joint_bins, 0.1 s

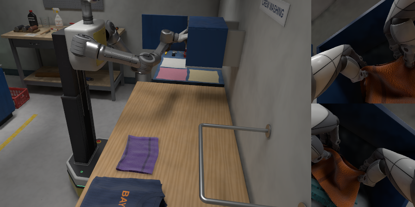R joints 75 2 -64 75 -11 -80 88, 754 211 1230, 69 10 -72, 73 -4 69, 6, tips 15 31 135, 25 53 135, 10 55 137, -12 53 131. L joints 25 21 0 109 -8 -30 33, 754 331 1250, 93 -7 -37, -38 -9 -92, 7, tips 16 -34 134, 26 -56 136, 4 -59 138, -12 -51 132. Torso joints 825. Base. Camera 720 -1502 1749, -13 85 -51, 99 15 1

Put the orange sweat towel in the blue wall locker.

129 128 130 124 132 132 127 0 128 128 128 128 128 128 128 128 128 128 128 128 130 130 127 125 130 125 128 0 128 128 128 128 128 128 128 128 128 128 128 128 128 128 128 128
